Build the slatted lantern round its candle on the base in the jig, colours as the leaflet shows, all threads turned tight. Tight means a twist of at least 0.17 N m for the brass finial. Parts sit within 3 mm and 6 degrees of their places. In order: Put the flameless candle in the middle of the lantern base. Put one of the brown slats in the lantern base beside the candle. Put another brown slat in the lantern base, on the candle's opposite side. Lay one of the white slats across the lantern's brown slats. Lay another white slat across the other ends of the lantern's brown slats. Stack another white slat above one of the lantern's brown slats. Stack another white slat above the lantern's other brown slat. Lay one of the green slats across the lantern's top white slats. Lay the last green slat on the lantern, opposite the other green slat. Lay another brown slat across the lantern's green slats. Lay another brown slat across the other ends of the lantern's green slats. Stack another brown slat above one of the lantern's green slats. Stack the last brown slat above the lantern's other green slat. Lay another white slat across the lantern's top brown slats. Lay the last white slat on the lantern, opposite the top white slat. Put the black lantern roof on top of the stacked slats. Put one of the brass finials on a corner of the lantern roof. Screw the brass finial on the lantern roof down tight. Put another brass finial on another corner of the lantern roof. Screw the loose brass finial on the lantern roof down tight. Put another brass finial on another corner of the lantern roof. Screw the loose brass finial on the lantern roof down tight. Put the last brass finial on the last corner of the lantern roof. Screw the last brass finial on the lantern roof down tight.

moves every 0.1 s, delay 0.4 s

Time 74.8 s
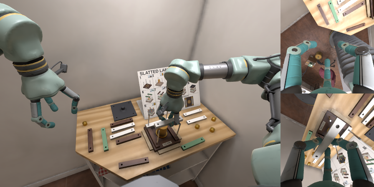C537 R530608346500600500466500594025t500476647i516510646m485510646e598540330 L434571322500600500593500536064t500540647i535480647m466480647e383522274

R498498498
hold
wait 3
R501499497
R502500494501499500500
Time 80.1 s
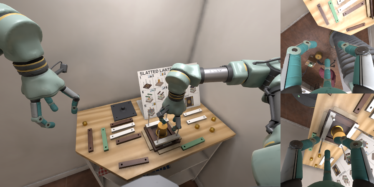C537 R533611345503600497478503598043t500469646i524515646m475515646e600542329 L434571322500600500593500536064t500540647i535480647m466480647e383522274

R513502510502542499500
R512502510501543499500
R512503510501542499500
R511504510501542499500e503505498
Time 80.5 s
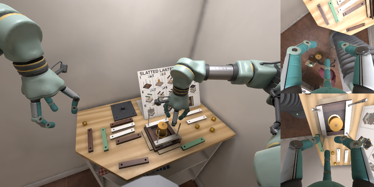C537 R538608349502600497537502593044t500470646i526515647m474515646e603544327 L434571322500600500593500536064t500540647i535480647m466480647e383522274

R512504510502542500500e505504496
R512505510502543500500
R512504510501543500500
R511505509501542499500
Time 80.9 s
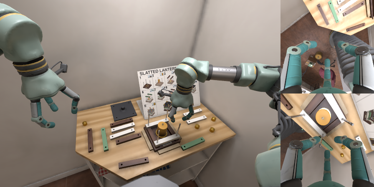C537 R543610354502600498580500560044t500470646i526515647m474515646e606546325 L434571322500600500593500536064t500540647i535480647m466480647e383522274

R511505510501542499500
R511505510501542500500
R511505509501543500500
R512505509501543500500
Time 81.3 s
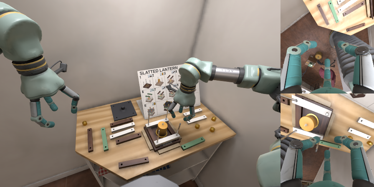C537 R547612358501600499600499509044t500470646i526515647m474515646e608548323 L434571322500600500593500536064t500540647i535480647m466480647e383521274

R511505509501542500500
R512506510501542500500
R513507511501540500500
R516509514501537500500
